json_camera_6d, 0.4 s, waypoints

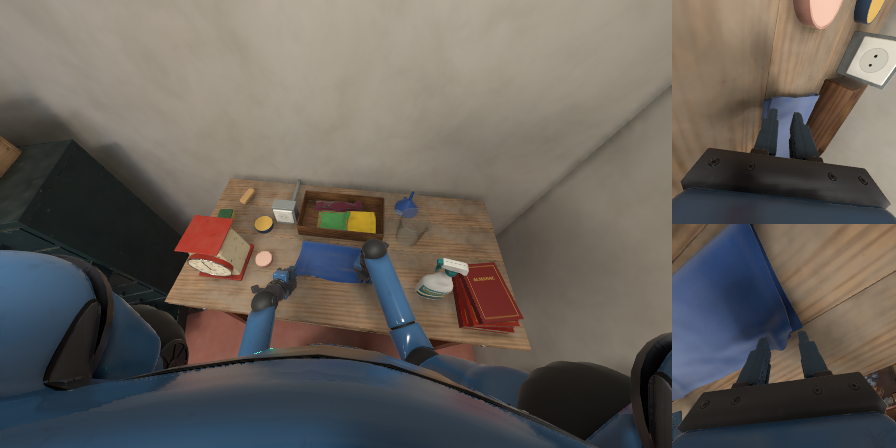R 115 206 868, 0 55 83, 87 41 -27, 40. L -168 188 877, 19 -21 96, 4 -97 -22, 20. Base. Camera 885, 0 -56 -83
{"right": {"position": [0.115, 0.206, 0.868], "rotation": [0.494, -0.724, 0.481, 0.869, 0.412, -0.273], "gripper": 0.040}, "left": {"position": [-0.168, 0.188, 0.877], "rotation": [-0.981, -0.079, 0.179, 0.038, -0.974, -0.222], "gripper": 0.020}, "base": [0.000, 0.000, 0.000]}

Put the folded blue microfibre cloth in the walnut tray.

{"right": {"position": [0.122, 0.193, 0.847], "rotation": [0.546, -0.710, 0.444, 0.837, 0.473, -0.274], "gripper": 0.040}, "left": {"position": [-0.170, 0.183, 0.856], "rotation": [-0.983, -0.074, 0.169, 0.045, -0.985, -0.166], "gripper": 0.020}, "base": [0.000, 0.000, 0.000]}
